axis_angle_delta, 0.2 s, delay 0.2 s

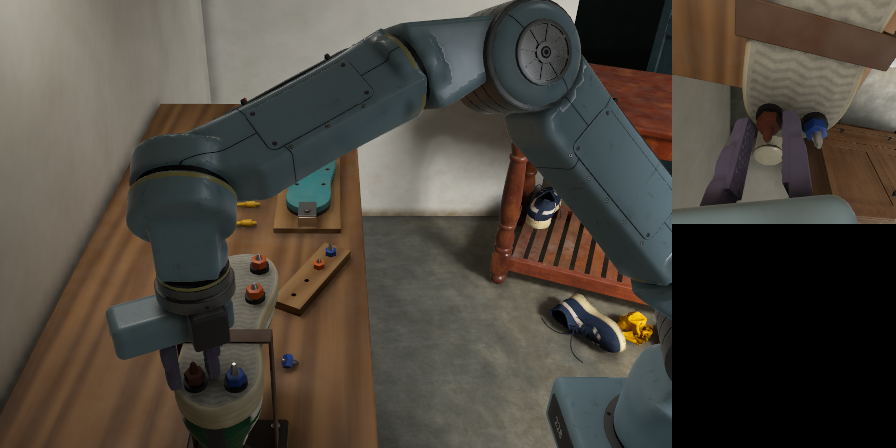R 614 100 206, 0 0 -100, -90 -44 0, 26. Camera 491 570 681, 0 -83 -55, -100 0 1

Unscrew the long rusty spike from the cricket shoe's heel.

position: -0.1 0.9 0.0; rotation: 0.00 0.00 -1.00 45.0
